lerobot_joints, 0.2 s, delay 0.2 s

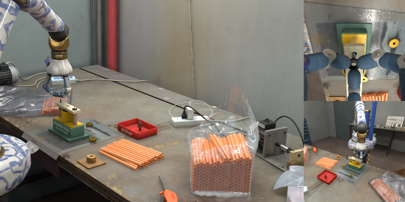R joints -28 32 4 93 -2 55 62, 483 253 138, -1 0 -100, 87 -49 0, 12, tips 0 -15 132, 12 7 131, -12 7 131. Torso joints 479. Base. Camera -387 -1312 718, 61 72 -32, 77 -64 2
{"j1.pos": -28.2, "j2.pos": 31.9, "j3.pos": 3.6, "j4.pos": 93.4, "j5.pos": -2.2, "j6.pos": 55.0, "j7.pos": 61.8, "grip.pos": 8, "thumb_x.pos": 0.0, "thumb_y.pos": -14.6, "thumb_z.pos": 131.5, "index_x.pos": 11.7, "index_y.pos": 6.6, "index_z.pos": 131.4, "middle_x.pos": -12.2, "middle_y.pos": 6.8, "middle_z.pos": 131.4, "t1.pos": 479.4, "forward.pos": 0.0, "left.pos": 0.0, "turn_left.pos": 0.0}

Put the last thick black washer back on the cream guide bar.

{"j1.pos": -28.2, "j2.pos": 32.7, "j3.pos": 3.5, "j4.pos": 94.0, "j5.pos": -2.2, "j6.pos": 53.6, "j7.pos": 61.9, "grip.pos": 0, "thumb_x.pos": 0.0, "thumb_y.pos": -8.6, "thumb_z.pos": 127.5, "index_x.pos": 3.7, "index_y.pos": 2.6, "index_z.pos": 125.4, "middle_x.pos": -3.8, "middle_y.pos": 2.7, "middle_z.pos": 125.4, "t1.pos": 479.4, "forward.pos": 0.0, "left.pos": 0.0, "turn_left.pos": 0.0}
